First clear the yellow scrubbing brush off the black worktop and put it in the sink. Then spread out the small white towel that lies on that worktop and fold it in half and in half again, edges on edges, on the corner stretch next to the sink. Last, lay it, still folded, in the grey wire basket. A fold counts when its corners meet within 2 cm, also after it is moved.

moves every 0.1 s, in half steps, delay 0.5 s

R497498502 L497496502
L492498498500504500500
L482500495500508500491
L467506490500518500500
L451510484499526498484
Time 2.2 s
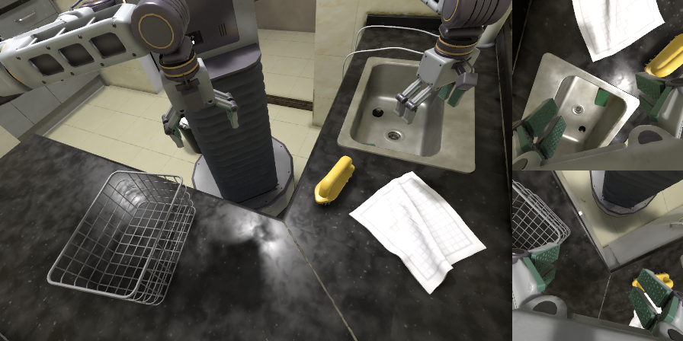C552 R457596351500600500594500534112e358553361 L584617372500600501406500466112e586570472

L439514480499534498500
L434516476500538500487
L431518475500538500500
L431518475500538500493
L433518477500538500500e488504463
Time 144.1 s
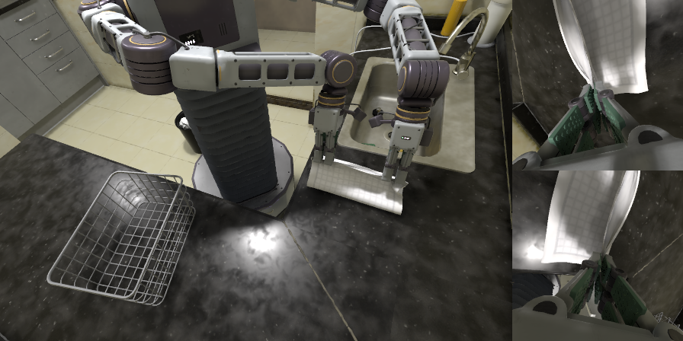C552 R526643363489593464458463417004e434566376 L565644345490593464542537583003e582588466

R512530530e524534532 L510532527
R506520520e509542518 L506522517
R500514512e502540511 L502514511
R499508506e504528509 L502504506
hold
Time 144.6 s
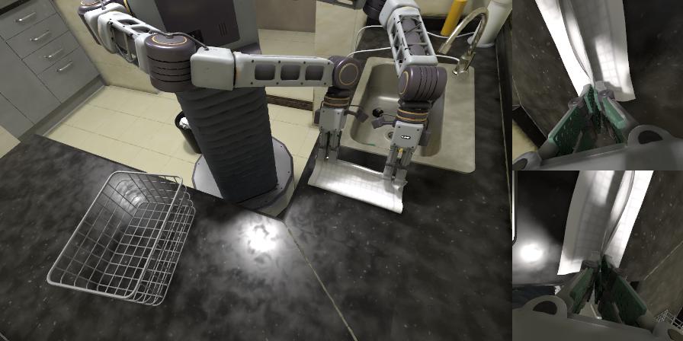C552 R531652372485590458457456421004e444572386 L570653352485590459543543579003e584590477

R498498504500500500521 L499498503498500501521
hold
hold
L496496501
R497492502 L497492502
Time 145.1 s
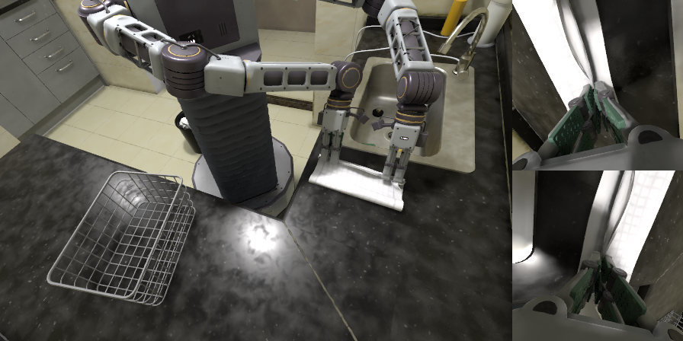C552 R533658375485589457456455422004e445580387 L572658356485589457543545578003e584590480

R499486506 L499484506
R499474510 L500472512
R499460517500498500500 L501460516502498499500
R493448522501492502514 L500452519503492501507
R475444521504484502500 L496452517504484502500
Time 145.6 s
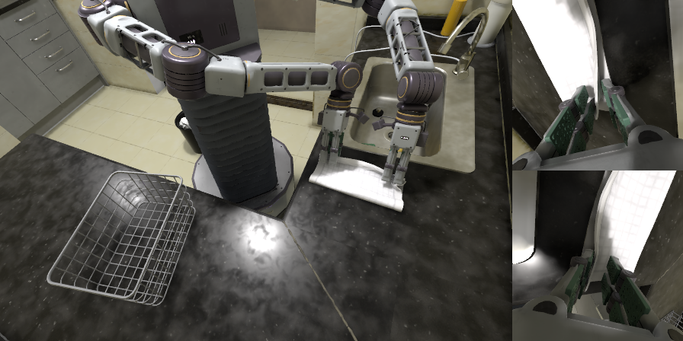C552 R533657376485589457456455422025e445579387 L572658356484589457543546578024e584590480

R458448516507478503522 L492458513507474503514
R439454506510470505500 L484466508508466505500
R426464493512466507500 L477474505508462505505
R416470478512464507500e412484435 L471480507508462505500
R412478467512464507500 L461486509510462505500
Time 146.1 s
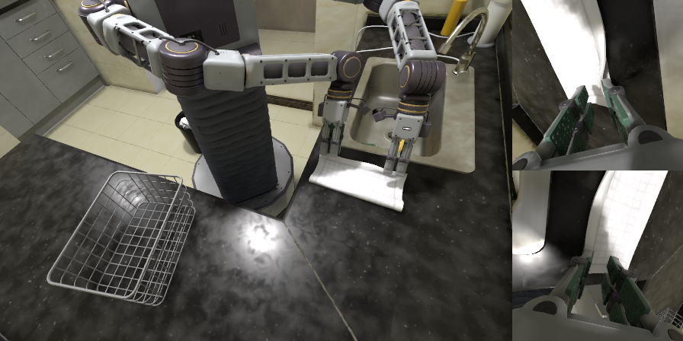C552 R532649380486589457460455420033e443574384 L572650359486589457540545580028e586586484

R408482462512464507500 L453494512510462505500e497502478
R406482459512464507500 L447498511509460503504
R406482459512464507500 L446500512508460505500
R407482460512464507500 L444500513509462506500
R409482459512462507500 L447500513509462506500
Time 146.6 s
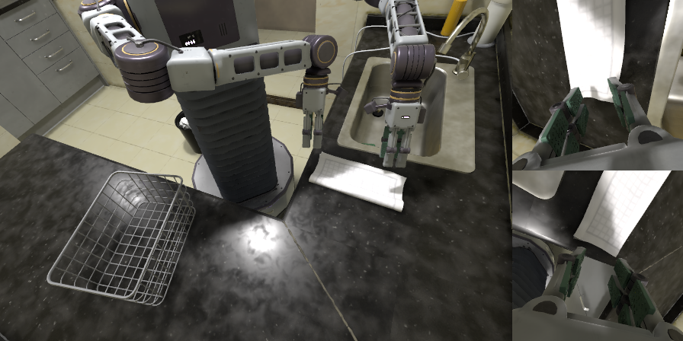C552 R515639378494592462486461409049e422567368 L568644361495592460512540591043e586585483

R409482459510462508500 L446498512510462505504
R406482459510464508500 L446500512510460505500
R407482460512464507500 L444500513509460506500
R416484462512464507500 L444500513508462505500
R426484467512464507500 L444498513509462503504
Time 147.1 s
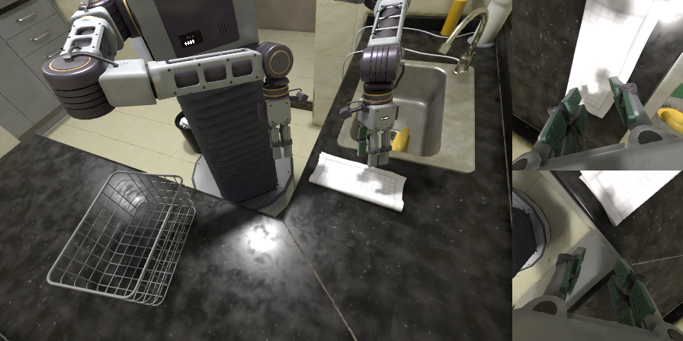C552 R492635368501596470518471406049e393563358 L554644364504595468477532592047e585587477

R446484473512464507500 L444500513510462505500
R461484477510464505500 L446500512509462506500
R474486481510464505500 L447500513509460506500e482512457
R479486485510464508500 L447498513508462505504
R481486486510464508500 L448500512509464503500
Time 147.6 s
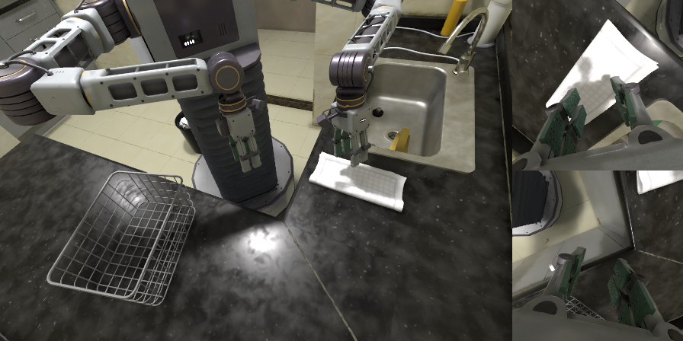C552 R469631358504598481550481416049e366561358 L540645367509597478445523581054e581592468

R481486486510464505500 L453500512508468505500
R481488486510466505500 L465498509505476504500
R483488489508470505500 L479498504504486502500
R488490493505478504500 L491498504503494501500
R493494497504486502500
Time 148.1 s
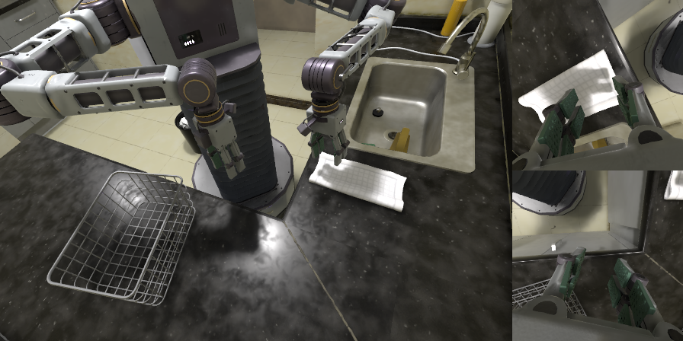C552 R461628352503600492576492435049e359561360 L527645370510599489420514558059e577596458

R497496499
hold
hold
hold
hold
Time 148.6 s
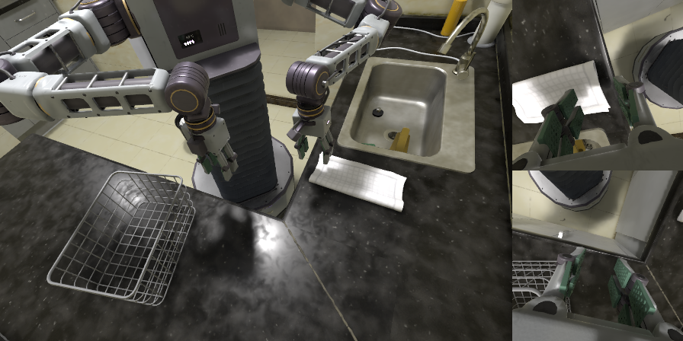C552 R457626349500600499590499456049e357561360 L520645371509599495412511546059e575598454

hold
L500498500
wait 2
L502506503500498500497
L506518506500496500488
L511536510500496500500
L514548510498494501495
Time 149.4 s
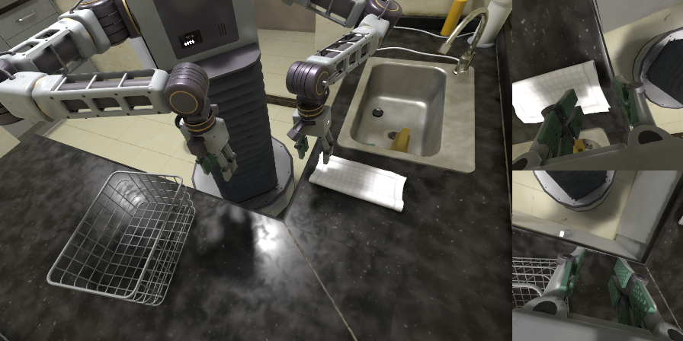C552 R457625349500600500591500458049e357561360 L521646371509599495412510546059e575598454

L514552510
L510544508500496500500
L506532506
L501522502
L500512500
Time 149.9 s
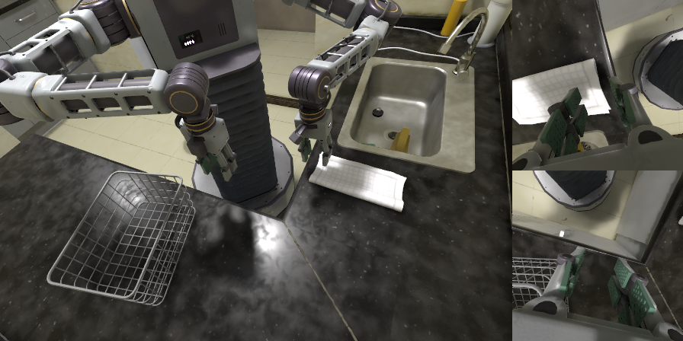C552 R457625349500600500591500458049e357561360 L522651372509599496411510544045e575600457

L498506501
hold
hold
L498506501499500498460
L498506501499500498460
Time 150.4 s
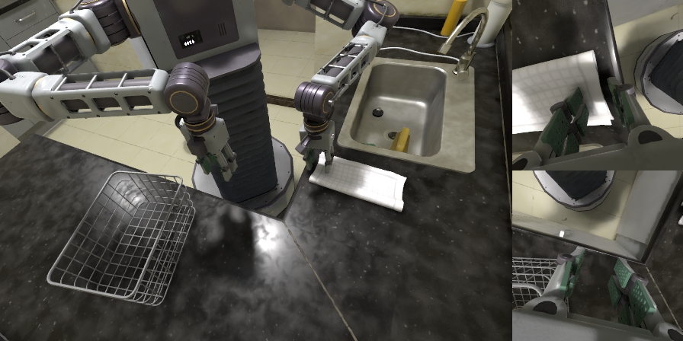C552 R457625349500600500591500458049e357561360 L524661373509599496410510541043e575602459

L501506502499500498460
hold
hold
hold
L496504505
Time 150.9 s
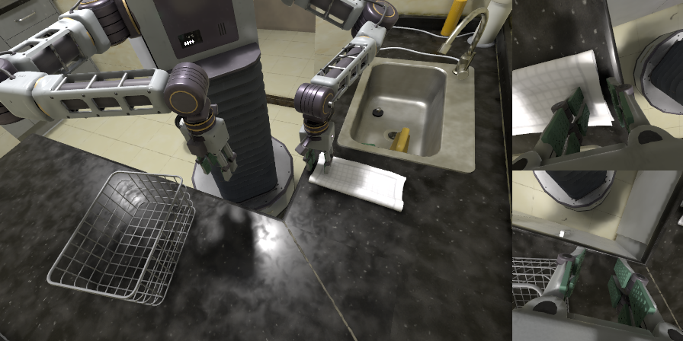C552 R457625349500600500591500458049e357561360 L524661373509600496410510542026e575602459

L496502505
L491496508
L483490514
L475486516
R499496503 L469484518
L469486518
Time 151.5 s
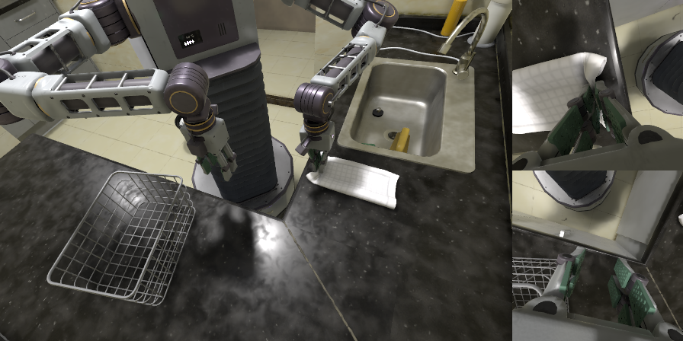C552 R457625349500600500591500458049e357561360 L524661373510599495410511541006e575602459

L475490514
L487490506
L500484500501500504500
L513470494504502509500
L526454488506504513500
